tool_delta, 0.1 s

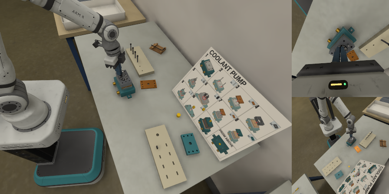R -104 574 538, 12 99 -4, 33 0 94, 3. Base. Camera 693, 5 83 56, 100 -5 0

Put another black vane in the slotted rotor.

R500501502500500500497 B500500500
